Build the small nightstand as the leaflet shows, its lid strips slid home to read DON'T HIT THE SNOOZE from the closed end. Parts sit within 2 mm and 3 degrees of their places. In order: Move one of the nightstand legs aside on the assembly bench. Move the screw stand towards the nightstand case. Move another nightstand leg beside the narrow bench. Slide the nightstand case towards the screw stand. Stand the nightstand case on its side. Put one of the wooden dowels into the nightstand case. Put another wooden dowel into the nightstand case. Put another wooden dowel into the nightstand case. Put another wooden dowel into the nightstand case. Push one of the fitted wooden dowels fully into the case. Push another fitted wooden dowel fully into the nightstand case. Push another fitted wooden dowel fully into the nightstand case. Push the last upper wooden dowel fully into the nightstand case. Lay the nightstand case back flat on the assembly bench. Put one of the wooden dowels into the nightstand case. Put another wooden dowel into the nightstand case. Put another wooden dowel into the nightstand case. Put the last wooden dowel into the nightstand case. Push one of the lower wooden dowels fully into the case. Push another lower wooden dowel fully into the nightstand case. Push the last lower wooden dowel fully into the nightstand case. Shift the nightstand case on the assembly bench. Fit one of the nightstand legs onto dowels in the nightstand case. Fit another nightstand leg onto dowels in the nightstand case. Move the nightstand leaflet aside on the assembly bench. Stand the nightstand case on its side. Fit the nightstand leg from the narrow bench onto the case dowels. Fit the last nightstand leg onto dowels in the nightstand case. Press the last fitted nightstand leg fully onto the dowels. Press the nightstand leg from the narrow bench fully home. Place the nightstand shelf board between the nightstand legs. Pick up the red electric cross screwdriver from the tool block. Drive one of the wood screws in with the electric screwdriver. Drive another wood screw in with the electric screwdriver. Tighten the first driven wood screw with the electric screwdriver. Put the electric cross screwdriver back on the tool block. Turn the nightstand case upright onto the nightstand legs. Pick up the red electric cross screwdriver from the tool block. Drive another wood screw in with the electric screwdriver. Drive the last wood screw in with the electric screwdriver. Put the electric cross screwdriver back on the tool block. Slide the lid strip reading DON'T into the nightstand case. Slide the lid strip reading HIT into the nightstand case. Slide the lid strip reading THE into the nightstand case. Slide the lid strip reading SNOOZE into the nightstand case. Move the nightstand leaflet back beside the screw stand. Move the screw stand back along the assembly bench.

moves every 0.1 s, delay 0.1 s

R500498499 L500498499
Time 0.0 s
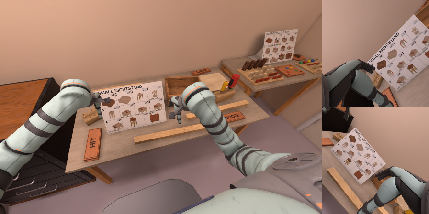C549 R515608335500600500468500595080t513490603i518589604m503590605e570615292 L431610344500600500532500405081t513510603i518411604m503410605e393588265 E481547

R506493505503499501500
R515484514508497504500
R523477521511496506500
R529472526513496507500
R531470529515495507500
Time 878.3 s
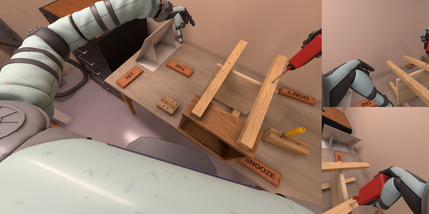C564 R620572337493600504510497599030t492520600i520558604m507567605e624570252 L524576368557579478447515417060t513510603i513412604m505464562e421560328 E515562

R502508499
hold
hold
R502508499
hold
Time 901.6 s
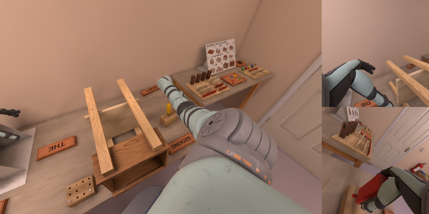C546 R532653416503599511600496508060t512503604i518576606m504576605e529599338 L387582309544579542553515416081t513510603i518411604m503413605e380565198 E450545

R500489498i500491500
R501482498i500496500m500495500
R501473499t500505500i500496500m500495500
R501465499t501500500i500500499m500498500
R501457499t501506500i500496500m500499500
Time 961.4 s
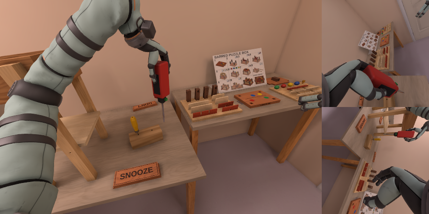C533 R597558318537571560415500552041t513512604i518566605m503566605e618550215 L494532341497600498441497419037t513485604i518436605m503435605e418527318 E532521

L497484471502492498500
L498490484501495499500
hold
hold
hold
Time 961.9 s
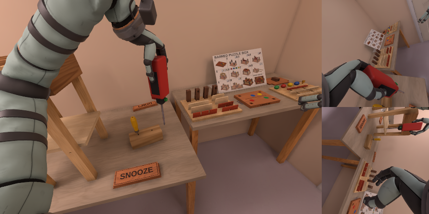C533 R597558318537571560415500552041t513512604i518566605m503566605e618550215 L493527332500600500450500414037t513485604i518436605m503435605e417520315 E532521

hold
hold
L499497498
L499497498
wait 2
B498501502
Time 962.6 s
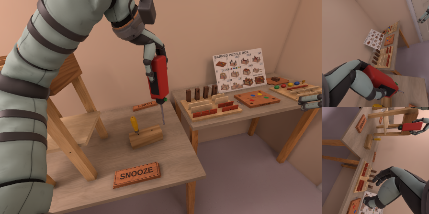C533 R597558318537571560415500552041t513512604i518566605m503566605e618550215 L493527332500600500449500414037t513485604i518436605m503435605e417520315 E532521

B493506509
B487513519
B479519528
B472525537
B465530546
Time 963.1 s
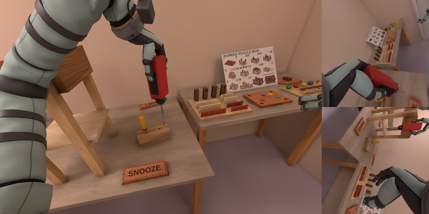C533 R596559318536571560415500552041t513512604i518566605m503566605e616550214 L492527331499600500450500414037t513485604i518436605m503435605e414520314 E532521

B460534553
B456537559
B452540563
B449542567
B448543568
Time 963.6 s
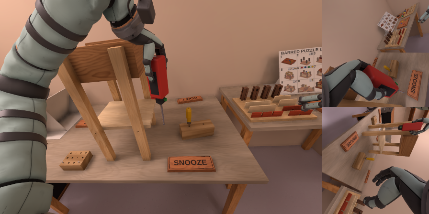C533 R597558318537571560415500552041t513512604i518566605m503566605e618550214 L493527331500600500449500414037t513485604i518436605m503435605e416520314 E532521

B448543568
B449542567
B451540564
B455538559
B459535554
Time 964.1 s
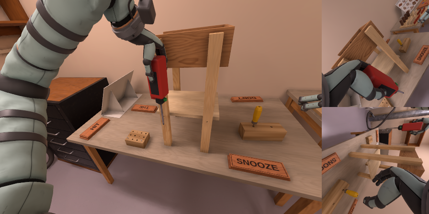C533 R597558318537571560415501552041t513512604i518566605m503566605e619550214 L493527332500600500449500414037t513485604i518436605m503435605e418520314 E532521

B465530547
B471525540
B477520531
B484514521
B492507511
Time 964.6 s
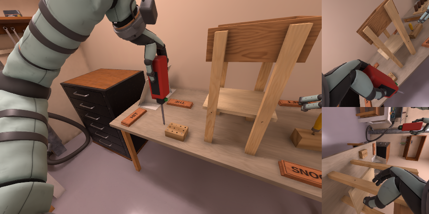C533 R598558318537571560415500553041t513512604i518566605m503566605e620550215 L494527332500600500449500414037t513485604i518436605m503435605e419520315 E532521

hold
hold
hold
hold
hold
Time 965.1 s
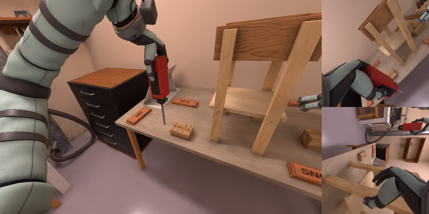C533 R597559318537572560415500553041t513512604i518566605m503566605e617550215 L493527332499600500449500414037t513485604i518436605m503435605e416520315 E532521

hold
hold
hold
L506507509
L511517520
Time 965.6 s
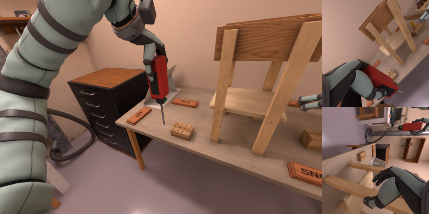C533 R597558318537571560415500552041t513512604i518566605m503566605e618550215 L493527332500600500449500414037t513485604i518436605m503435605e417520315 E532521

L515525528
R499498499 L517528531
L518529533501500500500
L518529533
L518530532
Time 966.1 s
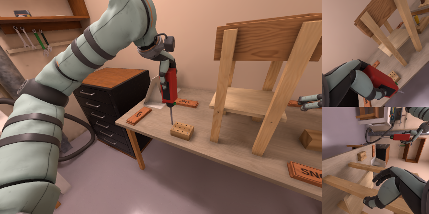C533 R597558318537571560415500552041t513512604i518566605m503566605e618550215 L501541347499600500449499414037t513485604i518436605m503435605e422529321 E532521

L519530532
L519530533
L518530533502500499500
L518529533
L518529533
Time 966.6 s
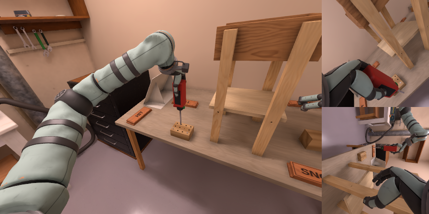C533 R597558318537571560415500552041t513512604i518566605m503566605e618550215 L512558366499600500449500414037t513485604i518436605m503435605e432541326 E532521

L518529532
L517529530t502481496m500508497
L512530521
L507528511
L502522504
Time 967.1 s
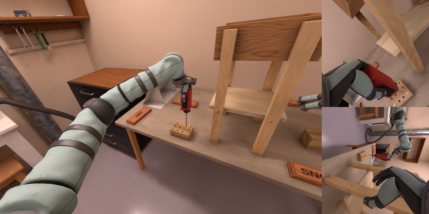C533 R597558318537571560415500553041t513512604i518566605m503566605e618550215 L521576382500600501449500414037t514485604i518436605m503436605e444551329 E532521

L500514500
L499506498501501500500
hold
hold
hold
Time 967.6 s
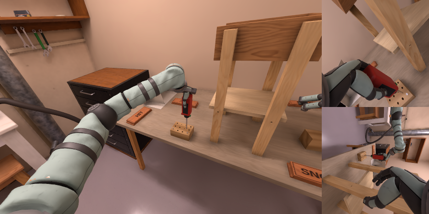C533 R597558318537571560415500552041t513512604i518566605m503566605e618550215 L521584384500600502449501414037t514485604i518436605m503436605e444555329 E532521

hold
hold
hold
L500502498499500499500
L499507499497500498500
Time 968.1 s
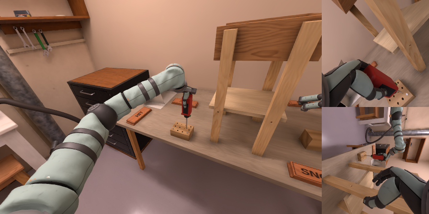C533 R597558318537571560415500552041t513512604i518566605m503566605e618550215 L521584384500600502449501414037t514485604i518436605m503436605e444555329 E532521

L499509499
L499507499499500499500
L499503498
hold
Lt500481496m501507499
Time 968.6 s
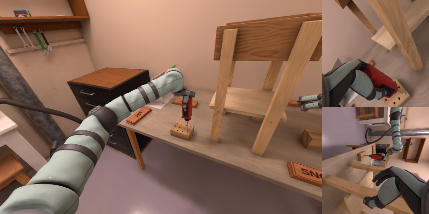C533 R597558318537571560415500552041t513512604i518566605m503566605e618550215 L521589384502600499449500414037t514485604i518436605m503436605e444558329 E532521

hold
hold
L500499499
L500501499
L499502498
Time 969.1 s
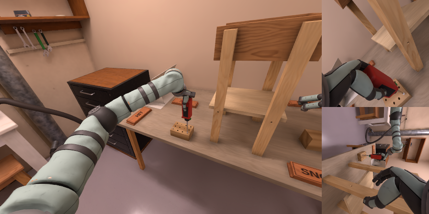C533 R597558318537571560415500552041t513512604i518566605m503566605e618550215 L522589384502600499449500414037t513485604i518436605m504436605e444558329 E532521

L499503498
hold
L499502500
hold
hold
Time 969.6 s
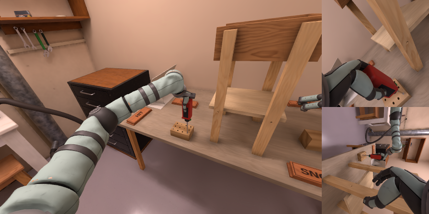C533 R597558318537571560415500552041t513512604i518566605m503566605e618550215 L522590384502600499449500414037t513485604i518436605m504436605e444559329 E532521

L499501499
hold
hold
hold
hold
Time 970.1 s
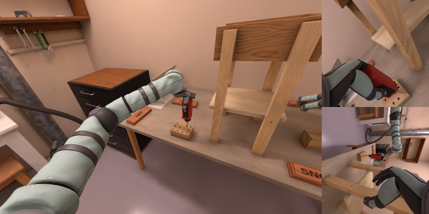C533 R597558318537571560415500552041t513512604i518566605m503566605e618550215 L522590384502600499449500414037t513485604i518436605m504436605e444559329 E532521

hold
hold
hold
L499497499
L499492499
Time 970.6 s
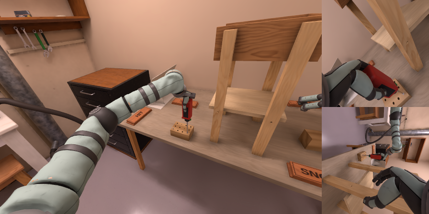C533 R597558318537571560415500552041t513512604i518566605m503566605e618550215 L522590384502600499449500414037t513485604i518436605m504436605e444559329 E532521

L499485499
L499477498
L499474498
L499473498
L499474498
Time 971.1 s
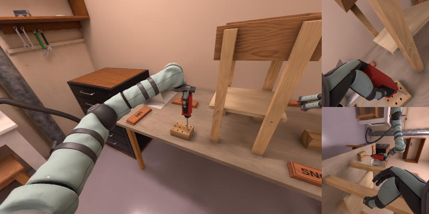C533 R597558318537571560415500552041t513512604i518566605m503566605e618550215 L521582383502600499449500414037t513485604i518436605m504436605e444555329 E532521

L500475499
L500484499
hold
Lt502481496m500507498
hold
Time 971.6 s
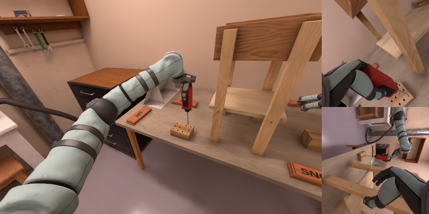C533 R597558318537571560415500552041t513512604i518566605m503566605e618550215 L521574384502600499449500414037t513485604i518436605m504436605e446551329 E532521

hold
hold
hold
L499498499
hold
hold
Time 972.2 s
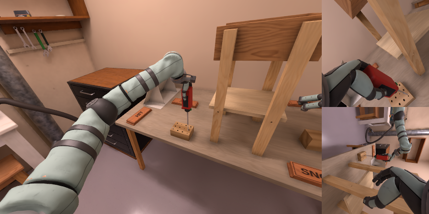C533 R597558318537571560415500552041t513512604i518566605m503566605e618550215 L521574384502600499449500414037t513485604i518436605m504436605e446551329 E532521

L499497498
hold
hold
hold
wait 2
E492500
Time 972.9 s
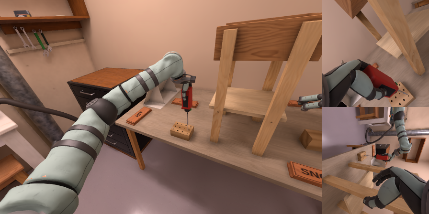C533 R597558318537571560415500552041t513512604i518566605m503566605e618550215 L521574384502600499449500414037t513485604i518436605m504436605e446551329 E532521

E469499
E436499
E404499
E384499
E381499
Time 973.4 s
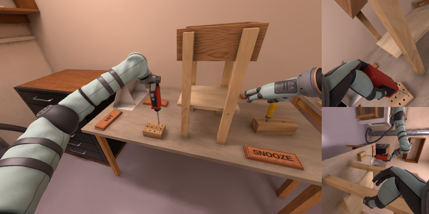C534 R560558346514571569402500520041t513512604i518566605m503566605e615550256 L466573382502600499481500402037t513485604i518436605m504436605e414550305 E511521

E396499
E426500
hold
hold
hold
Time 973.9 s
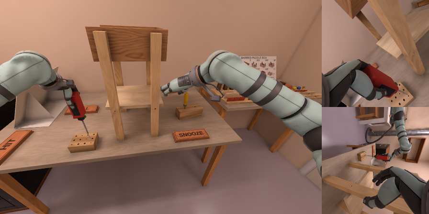C534 R512558360488571569401500483041t513512604i518566605m503566605e596550297 L412574360502600500518500402037t513485604i518436605m504436605e391550269 E489521

hold
hold
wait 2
R501499494496503502500t500495500i500506500m500506500 L501493497503500500500
R502500490491505504500t500491500i500509500m500509500 L503488496507500501500
R502500487488507506500 L506486493510500502500
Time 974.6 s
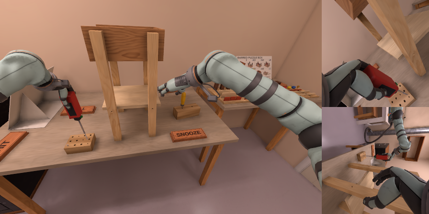C534 R511558359488574566401497485047t513510604i518569605m503570605e595550297 L411572359502600503519503402037t513485604i518436605m504436605e390550267 E489521

R502500486487508508500 L510486490511500503500
R502501487487509508500 L514488487512500503500
R502501488487509509500 L519491485512500502500
R502501489487509509500 L523494482512500502500
R502500489487509509500 L525497480512500502500
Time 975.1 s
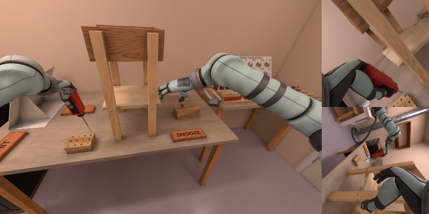C534 R511560352485586549402481504059t513503604i518575605m503575605e599549295 L418567354497597525519525405037t514485604i518436605m504436605e384551261 E489521

R502500490488509510500 L529499479512500502500
R502500491489509511500 L530501478512500502500
R502500493489509511500 L531502478512500502500
R501500493489508511500 L532503478511500502500
R501501495489508511500 L532505478510500502500
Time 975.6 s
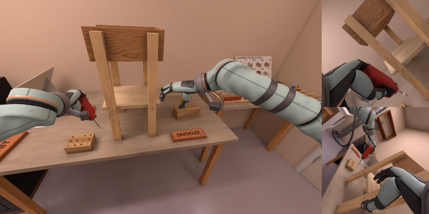C534 R512561348474591532410465526059t513503604i518575605m503575605e603549292 L433568343493588547517547414037t514486604i518436605m504436605e381556258 E489521

R501501496489509511500 L531506479509500502500
R501501497489509511500 L531507479509500503500e512515513
R501500498490508512500 L531507479509500503500e515517514
R501500499490508512500 L531507479509500502500e518521515
R500500500490508512500 L531508480509500502500e521524515
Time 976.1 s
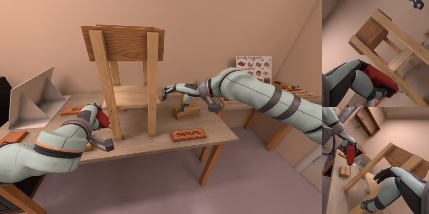C534 R511562346458589519425455548059t513503604i518575605m503575605e607551289 L450573333489578562515563424037t514486604i518436605m504436605e387564264 E489521

R500501502490508512500 L531509480509500502500e524527514
R500500503490508513500 L531508480510500502500e527528512
R500500504490508513500 L531509480510500502500e528528511
R499500505491508512500 L531510480509500502500e529527509
R498501506491508513500 L531511481509500502500
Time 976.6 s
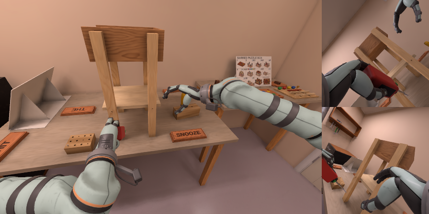C534 R511563348440579510446450568059t513503604i518575605m503575605e609553287 L467578323487565575513576437037t514486604i518437605m504436605e401579271 E489521

R498500507490508513500 L531510482510500502500
R499501509490508513500 L531511482511500502500
R498501510491507513500 L531512483511500502500
R497501511491507513500 L531512484511501502500
R497501512490507513500 L530512485511501503500e528519497
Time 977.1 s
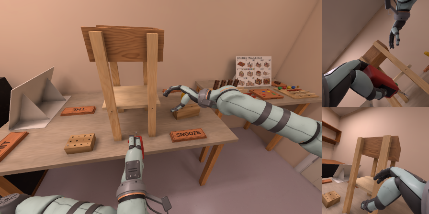C534 R510564354423564506469454583059t513503604i518575605m503575605e609558287 L484585314484548586510588453037t514486604i518437605m504436605e418594273 E489521

R497501513490507514500 L529512486512500503500e527519494
R497501514491507514500 L528511488512500502500
R496500515491507514500 L525510491512501502500
R496501517491506514500 L521510494512501503500e518507497
R496501518491506514500 L517508498513500503500
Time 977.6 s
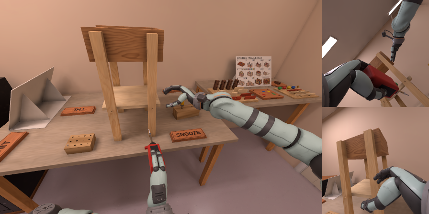C534 R508564363410542507491465593059t513503604i518575605m503575605e605566290 L500591308483527595505596474037t514486604i518437605m504436605e433602271 E489521

R496501519490506513500 L513507501513500502500
R496500520490506513500 L509505506512501502500
R495501521491506514500 L505503510511501502500e504499501
R495502523491506514500 L499501517509500502500
R495501523490506514500 L495500522505500501500
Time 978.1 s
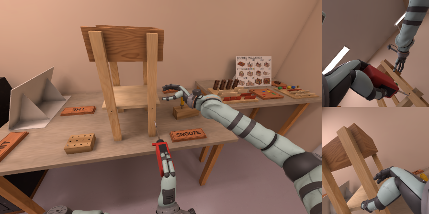C534 R506565376402517512509485598059t513503604i518575605m503575605e594577294 L505594313482502598500600498037t514486604i518437605m504436605e439603270 E489521

R495501521491505513500 L495498521
R495500518493504511500 L496498517
R496499513495503508500 L496497513
R497499508497502505500 L497497509
R499498503 L498498504
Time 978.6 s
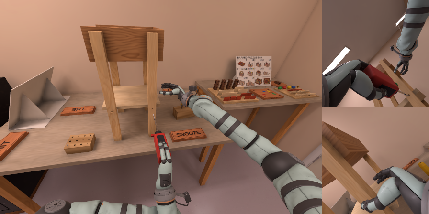C534 R504566386401500516516500599059t513503604i518575605m503575605e586581297 L504594323482501598500600499037t514486604i518437605m504436605e439600272 E489521

hold
R499498498500501500500
L499497498501500500500
hold
hold
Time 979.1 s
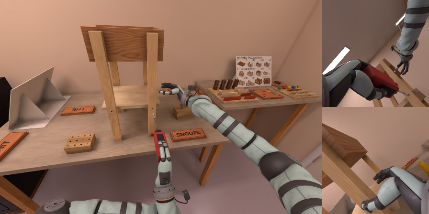C534 R504566386402500517517500598059t513503604i518575605m503575605e585582297 L503594323482501598500600499037t514486604i518437605m504436605e439600272 E489521

L500498499
R498497497
R497497496
R497497496
hold
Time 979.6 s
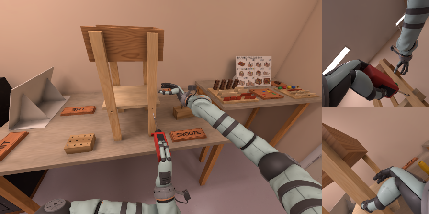C534 R504566386402500517517500598059t513503604i518575605m503575605e585582297 L503594323482501598500600499037t514486604i518437605m504436605e439600272 E489521

hold
hold
hold
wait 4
L498498499
hold
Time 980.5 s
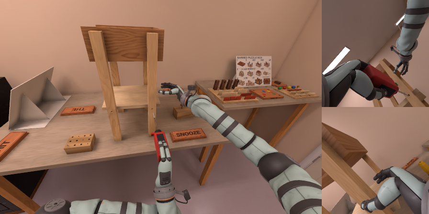C534 R503566386402500517517500598059t513503604i518575605m503575605e585582297 L503594323482501598500600499037t514486604i518437605m504436605e439600272 E489521

hold
hold
R486498499 L499497501
R475498501 L498496503
R474498502 L497496503501500500500
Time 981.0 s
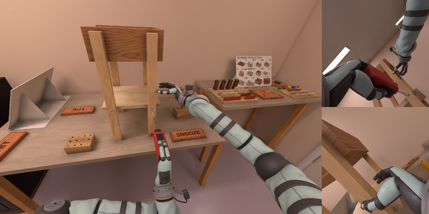C534 R498566387401500517517500599059t513503604i518575605m503575605e580584299 L503594324482501598500600499037t514486604i518437605m504436605e438600273 E489521

R479498501 L498496503
R485497500500500500500 L499496503
R490498500 L499496502501501501500e500494504
R494498498 Le499494504
hold
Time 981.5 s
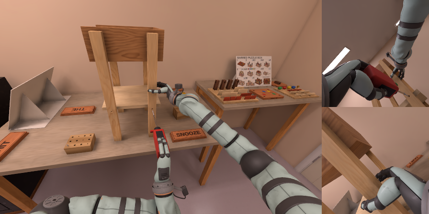C534 R491566388401500517517500599059t513503604i518575605m503575605e573584300 L503593326483499599499600500037t514486604i518437605m504436605e438598274 E489521

hold
hold
Rt500507500i500494500m500495500
hold
Rt500507500i500495500m500495500
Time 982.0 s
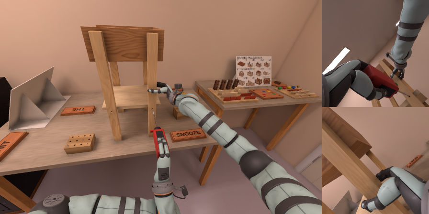C534 R491566388401500517517500599053t513506604i518572605m503573605e573584300 L503593326483499599499600500037t514486604i518437605m504436605e438598274 E489521

Rt499506500i500495500m500495500
Ri500495500m500495500
Rt500504500i500495500m500495500
Rt500504500i500495500m500495500
Ri500495500m500495500
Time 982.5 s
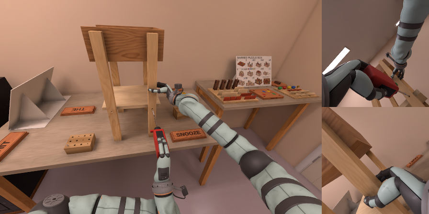C534 R491566388401500517517500599038t513514604i518564605m503565605e573584300 L503593326483499599499600500037t514486604i518437605m504436605e438598274 E489521

Rt500500501i500495500m500495500
Rt500499500i500495500m500495500
Ri500495500m500495500
Rt500501500i499500500m501500500
Rt501516497i499491497m500496498 L499497499
Rt503531491i499482494m500491496
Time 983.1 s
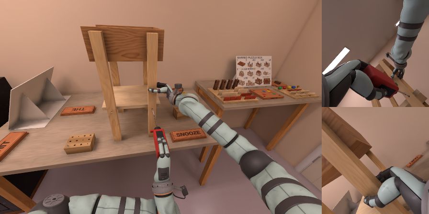C534 R491566388401500517517500599030t513515604i518558605m503559605e573584300 L503593326483499599499600500037t514486604i518437605m504436605e438598274 E489521

Rt504539484i499475490m500487495
hold
Ri501474490m501486495
Rm501485495
Ri505473489
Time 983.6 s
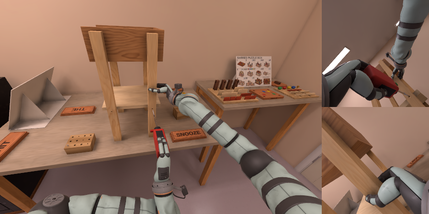C534 R491565388401500516516500599027t511518604i512558605m503559605e573584301 L503593326483499599499600500037t514486604i518437605m504436605e438598274 E489521

hold
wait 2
L498499502
L497499505501500500500
hold
L499498500
